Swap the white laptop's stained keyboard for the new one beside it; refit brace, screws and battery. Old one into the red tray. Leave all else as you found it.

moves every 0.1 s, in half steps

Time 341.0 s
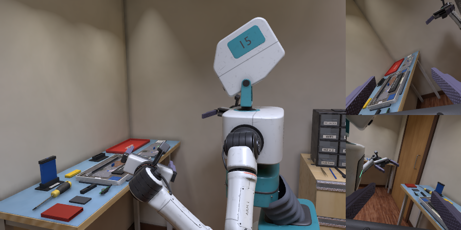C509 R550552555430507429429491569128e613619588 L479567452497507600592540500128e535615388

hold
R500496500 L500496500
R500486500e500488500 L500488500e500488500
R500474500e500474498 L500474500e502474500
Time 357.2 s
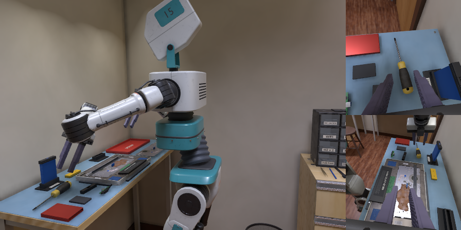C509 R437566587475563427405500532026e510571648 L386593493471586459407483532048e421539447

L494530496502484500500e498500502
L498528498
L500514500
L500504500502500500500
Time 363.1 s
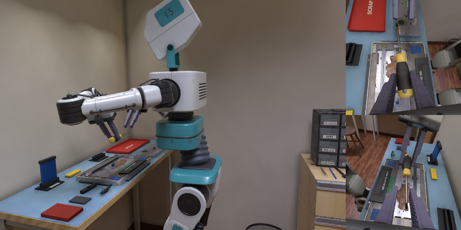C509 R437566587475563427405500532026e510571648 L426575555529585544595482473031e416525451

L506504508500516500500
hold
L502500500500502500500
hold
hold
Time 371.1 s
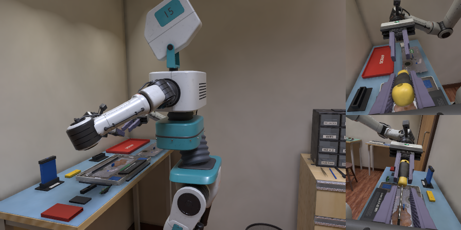C509 R435569584466529410406501535030e524582636 L430571566530542586594501467033e430542436

R496530594521528483500 L499496510495512514500
R488554595525534480500 L499494514492518525500
R484566593527536478500 L499494518488526535500
R484568593529536476500 L495492522487532545500
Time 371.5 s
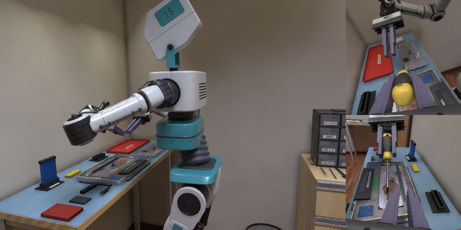C509 R432579605453550427418506557016e532576644 L429570569533553578587515453033e424539443

R486568595529538476500 L492488527485538553500
R488568595529538478500e515484515 L490486531482542559500
R489562587527534480500e505488512 L490488535480548561500
R491550575523528483500e499490512 L490490537480554559500
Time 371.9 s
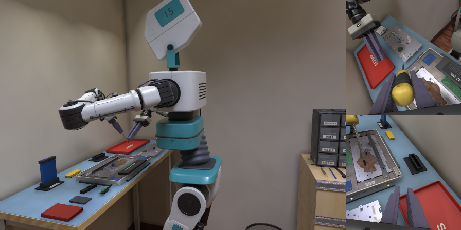C509 R429593626446571454438504578016e535572648 L427567576527576559554539425033e413529462

R494538559517522487500 L490494539479558553500
R496526538511514491500 L493500543477562546500
R499514520508508496500 L495502544472566540500
L495506544470568536500
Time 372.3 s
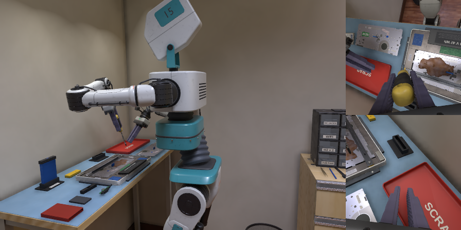C509 R428599635447579468448500585016e535571649 L425567585519593531498532405033e410517490

L497506544474564532500
L496504540478558529500
R500500500 L494506534480550525500
L494510526483540519500
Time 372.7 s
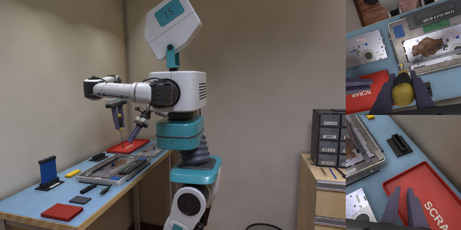C509 R428599635447579468448499586016e535571649 L424569594506600506451508413033e418509515

L495516518489526513500
L497526510496512506500
L498526504500504502500
L500512500500502500500
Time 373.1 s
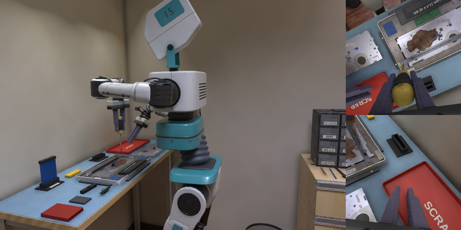C509 R428599635447579468448499585016e535571649 L423573597500600500440500420033e421510522

L502502500
hold
hold
hold
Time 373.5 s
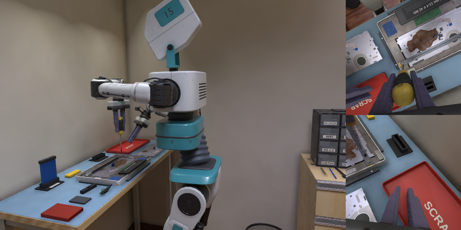C509 R428599635447579468448499585016e535571649 L424574597500600500440500420033e421510522

L500508500500504500500
L498516502500508500500
L498518502500512500500
L500518502500512500500
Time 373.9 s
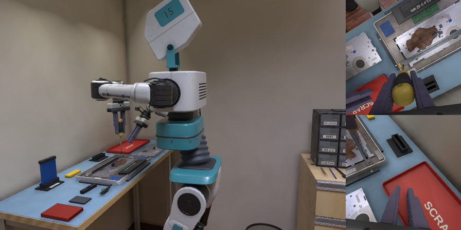C509 R428599635447579468448499585016e535571649 L423577597500600500434500425033e421512522

L500518500
L500514500500502502500
L500510500
L500510500500492500500
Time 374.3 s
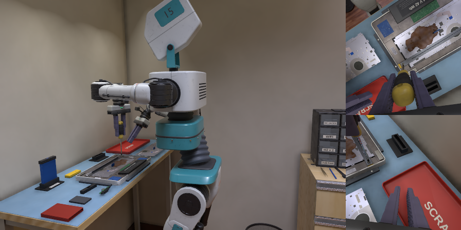C509 R428599635447579468448499585016e535571649 L424580597500600500433500425033e421513522

L500506500500454500500
L500506500500412500500
L500504500500392500500
L500504500500390500500
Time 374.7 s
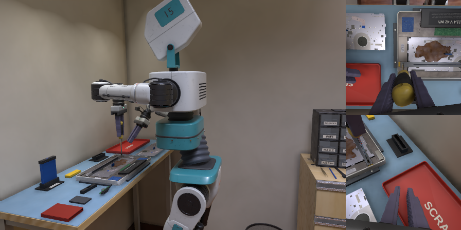C509 R428599635447579468448499585016e535571649 L424580597500600500493500400033e421513522

L500504500500390500500
L500504500500388500500
L500504500500388500500
L500504500500388500500
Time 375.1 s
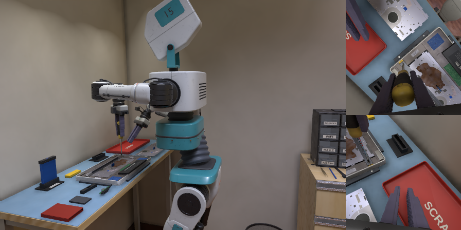C509 R428599635447579468448499585016e535571649 L424580597500600500562500421033e421513522

L500504500500390500500
L500504500500390500500
L500504500500388500500
L500504500500388500500
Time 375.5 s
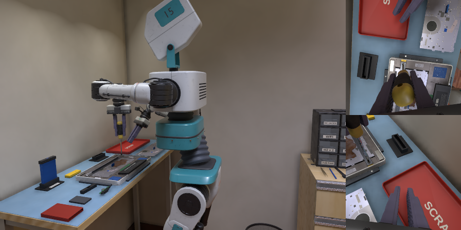C509 R428599635447579468448499585016e535571649 L424580597500600500600500505033e421512522

L500504500500390500500
L500504500500390500500
L500504500500388500500
L500504500500388500500
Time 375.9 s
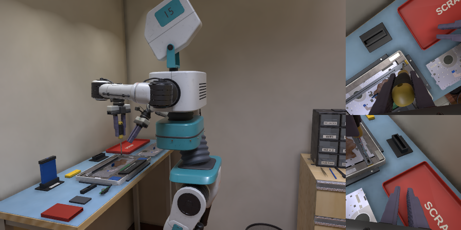C509 R428599635447579468448499585016e535571649 L423580597500600500570500571033e421512522

L500504500500390500500
L500504500500390500500
L500504500500388500500
L500504500500388500500
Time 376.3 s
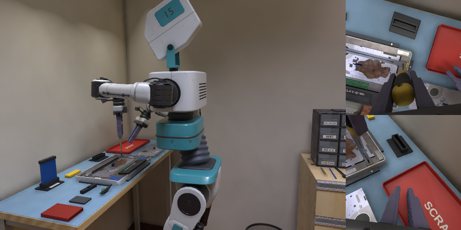C509 R428599635447579468448499585016e535571649 L423580597500600500483500599033e421511522

L500504500500390500500
L500504500500390500500
L500504500500388500500
L500504500500396500500
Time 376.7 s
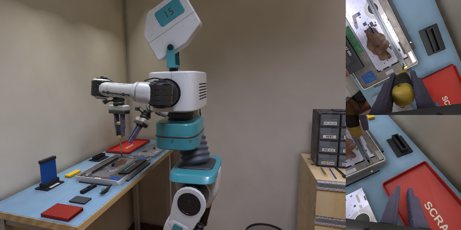C509 R428599635447579468448499585016e535571649 L423580597500600500415500553033e421510522

L500504500500436500500
L500504500500478500500
hold
hold
L500496500
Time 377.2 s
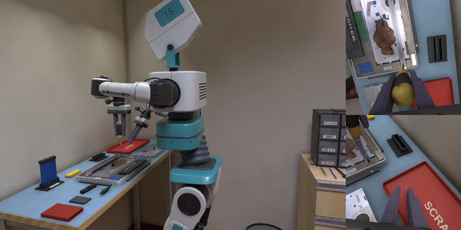C509 R428599635447579468448499585016e535571649 L423580597500600500407500537033e421509522

L500490500500508500500
L500490500500548500500
L498496500500592500500
L498500500500610500500
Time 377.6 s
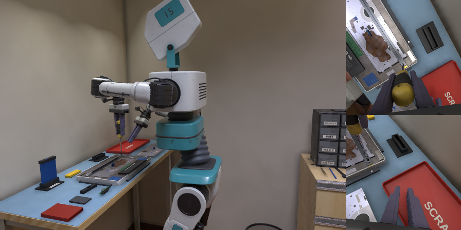C509 R428599635447579468448499585016e535571649 L423579597500600500434500575033e421509522

L500500500500612500500
L502498500500612500500
L502498500500612500500
L500500500500614500500
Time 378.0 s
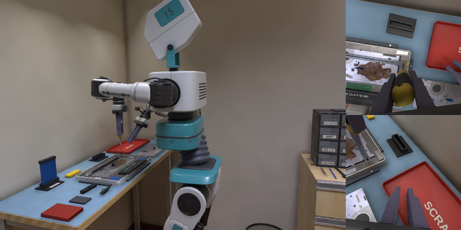C509 R428599635447579468448499585016e535571649 L423579597500600500514500599033e421510522

L500500500500614500500
L500500502500612500500
L500500500500612500500
L500500500500614500500
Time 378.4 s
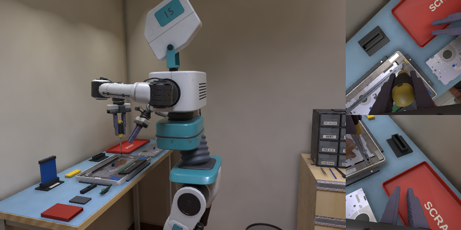C509 R428599635447579468448499585016e535571649 L423579597500600500585500553033e421511522

L500500500500614500500
L502500500500612500500
L502498500500612500500
L500498500500614500500
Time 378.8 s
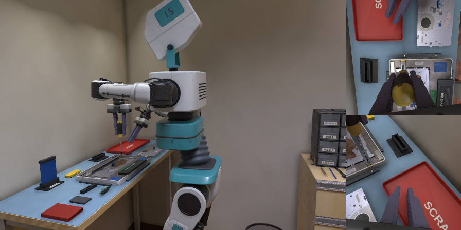C509 R428599635447579468448499585016e535571649 L424579597500600500595500470033e421511522

L498500498500614500500
L498500498500614500500
L500500500500612500500
L500500500500612500500
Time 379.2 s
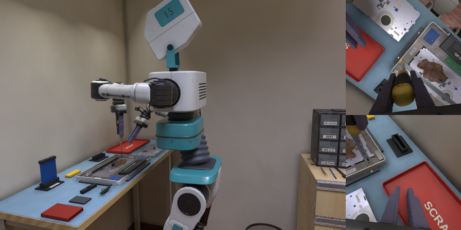C509 R428599635447579468448499585016e535571649 L424579597500600500538500408033e421512522

L500500500498614500500
L500500500498614500500
L500500500500606500500
L500506500500564500500
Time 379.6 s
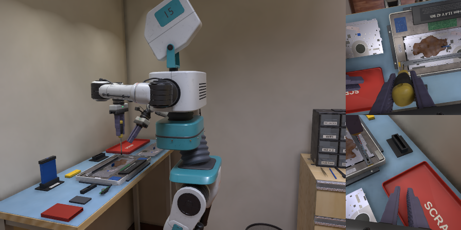C509 R428599635447579468448499585016e535571649 L423579597500600500461500408033e421512522

L500512500500514500500
L500510500500456500500
L500504500500410500500
L500504500500390500500
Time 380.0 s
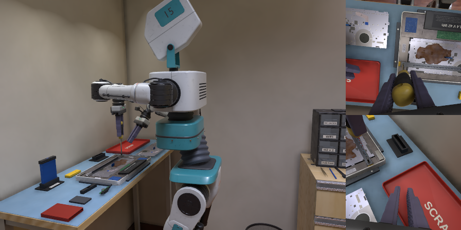C509 R428599635447579468448499585016e535571649 L423580597500600500501500400033e421513522

L500504500500384500500
L500504500500384500500
L500504500500384500500
L500504500500384500500
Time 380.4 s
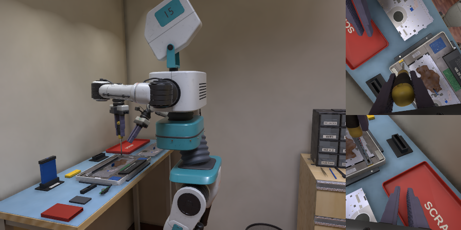C509 R428599635447579468448499585016e535571649 L423580597500600500578500437033e421512522

L500504500500386500500
L500504500500386500500
L500504500500384500500
L500504500500384500500
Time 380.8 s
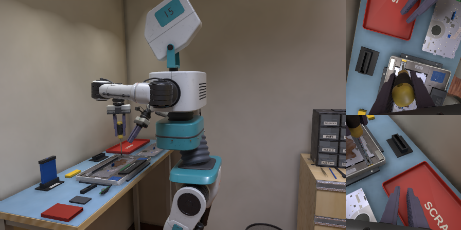C509 R428599635447579468448499585016e535571649 L423580597500600500598500519033e421512522

L500504500500386502500
L500504500500386502500
L500504500500384500500
L498504500500384500500
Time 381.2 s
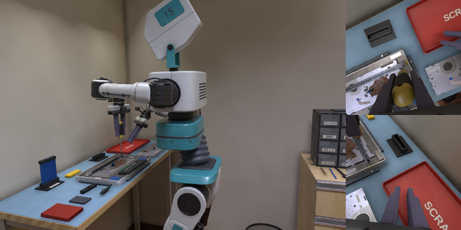C509 R428599635447579468448499585016e535571649 L424580597500600500549500587033e421511522

L500504500500384500500
R500500500 L500504500500384500500
L500504500500386500500
L500504500500386500500
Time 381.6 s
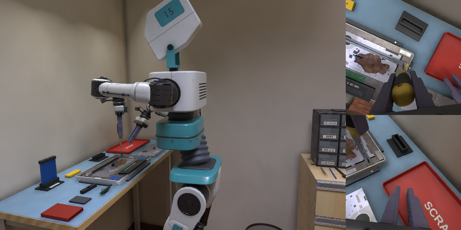C509 R428599635447579468448499585016e535571649 L423580597500600500466500594033e421510522

L500504500500384500500
L500504500500384500500
L500504500500392500500
L500504500500434500500
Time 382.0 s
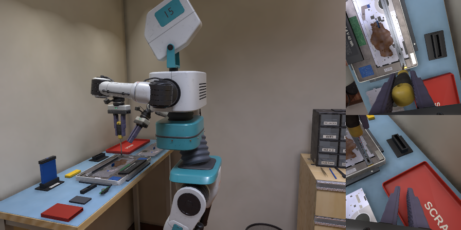C509 R428599635447579468448499585016e535571649 L423580597500600500409500541033e421509522

L500504500500476500500
hold
hold
L500496500
L500490500500508500500
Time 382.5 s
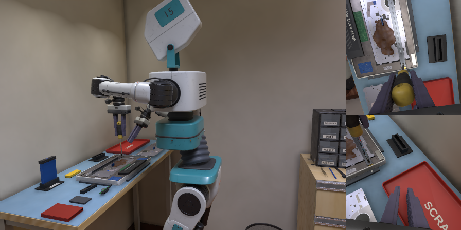C509 R428599635447579468448499585016e535571649 L423580597500600500407500537033e421509522

L500490500500548500500
L500496500500590500500
L500500500500608500500
L500500500500612500500
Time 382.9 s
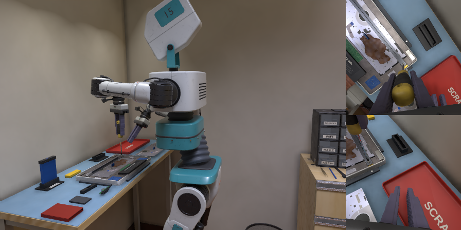C509 R428599635447579468448499585016e535571649 L424579597500600500434500575033e421509522

L500500500500614500500
L500500500500614500500
L500498500500612500500
L500498500500612500500
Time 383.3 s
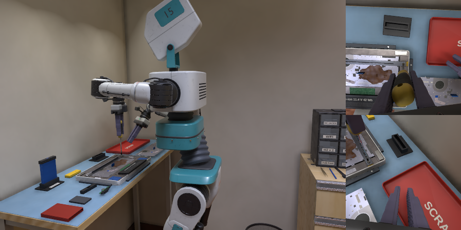C509 R428599635447579468448499585016e535571649 L423579597500600500525500597033e421510522

L500500500500614500500
L500500500500614500500
L500500500502614500500
L502500500502612500500
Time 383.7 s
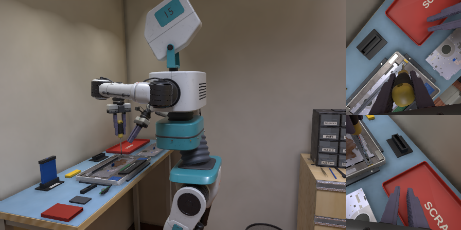C509 R428599635447579468448499585016e535571649 L424579597500600500590500543033e421511522

L500500500500612500500
L500500500500614500500
L500500500500614500500
L500498500500612500500
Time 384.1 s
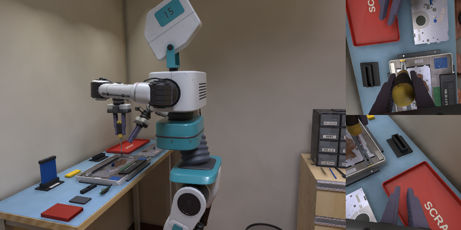C509 R428599635447579468448499585016e535571649 L424579597500600500591500459033e421511522

L500498500500612500500
L500500500500614500500
L500500498500614500500
L500500500500612500500
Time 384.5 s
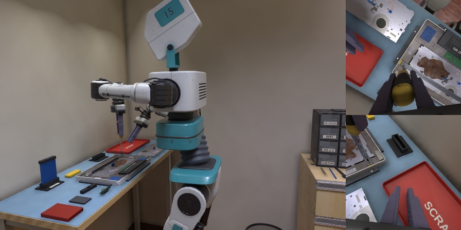C509 R428599635447579468448499585016e535571649 L424579597501600500528500404033e421512522

L498500500500612502500
L500500500500606502500
L500506500500566500500
L500512500498514500500
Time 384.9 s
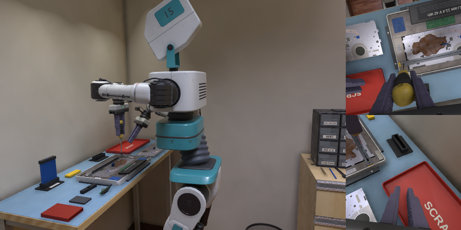C509 R428599635447579468448499585016e535571649 L424579597500600500458500409033e421512522

L500510500498456500500
L500504500500410500500
L500504500500390500500
L500504500500384500500
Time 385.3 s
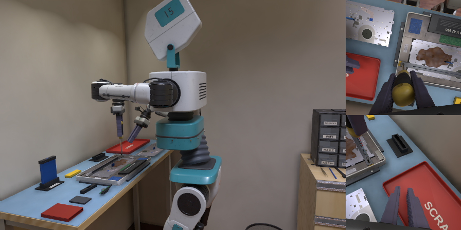C509 R428599635447579468448499585016e535571649 L423580597500600500501500400033e421513522

L502504500500384500500
L500504500500386500500
L500504500500386500500
L500504500500384500500
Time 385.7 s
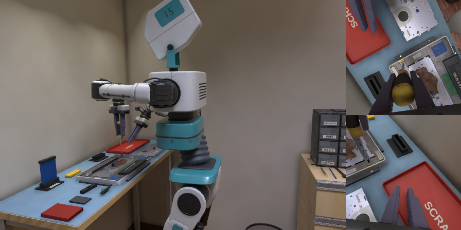C509 R428599635447579468448499585016e535571649 L423580597500600500584499445033e421512522

L500504500500384502500
L500504500500386502500
L500504500500386500500e498508496
Re498500500 L500504500500384500500
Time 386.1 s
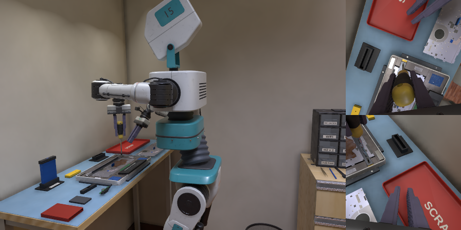C509 R428599635447579468448499585016e535570649 L424580597500600500598500518033e421512522

L500504500500384500500e500500498
L500504500500386500500
L500504500500386500500
L500504500500386500500
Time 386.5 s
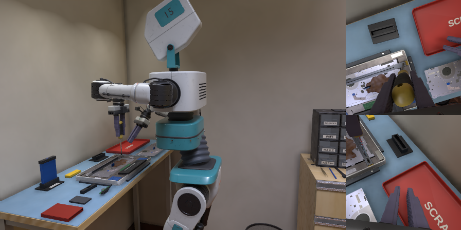C509 R428599635447579468448499585016e535571649 L423580597500600500539500592033e421512522

L500504500500386500500
L500504500500386500500
L500504500500386500500
L500504500500386500500
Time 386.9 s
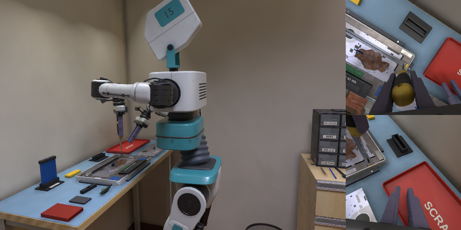C509 R428599635447579468448499585016e535571649 L423580597500600500455500589033e421511522

L500504500500386500500
L500504500500394500500
L500504500500434500500
L500504500500476500500
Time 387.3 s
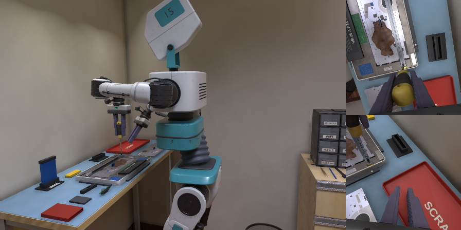C509 R428599635447579468448499585016e535571649 L423580597500600500408500539033e421510522

hold
hold
L500496500
L500490500500508500500
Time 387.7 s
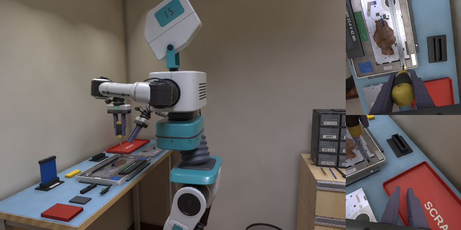C509 R428599635447579468448499585016e535571649 L423579597500600500407500537033e421510522

L500490500500548500500
L500496500500592500500
L500498500500610500500
L500498500500612500500
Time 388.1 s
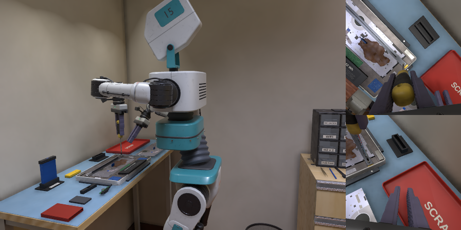C509 R428599635447579468448499585016e535571649 L423578597500600500451500587033e421510522

L500500500500612500500
L500500500500612500500
L500500502500614500500
L500500502500614500500
